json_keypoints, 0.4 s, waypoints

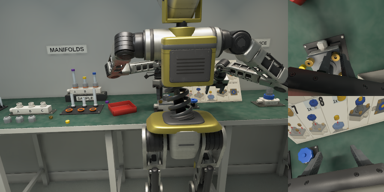R 392 -279 105, 52 -1 -85, -2 -100 0, 76. L 418 55 74, 0 0 -100, 89 -46 0, 26. Base. Camera -751 155 451, 95 0 -30, -1 -100 -3
{"right": {"points": [329.0, -277.9, 207.4, 392.5, -231.3, 104.9, 390.5, -327.7, 105.2]}, "left": {"points": [417.9, 55.8, 194.0, 437.9, 44.9, 73.9, 397.1, 66.0, 74.0]}, "base": [0.0, 0.0, 0.000]}

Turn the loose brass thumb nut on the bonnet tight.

{"right": {"points": [329.0, -277.9, 207.4, 392.6, -231.3, 104.9, 390.5, -327.8, 105.1]}, "left": {"points": [418.5, 56.0, 193.9, 426.5, 41.2, 73.9, 409.6, 70.1, 73.9]}, "base": [-0.2, 0.0, 0.000]}
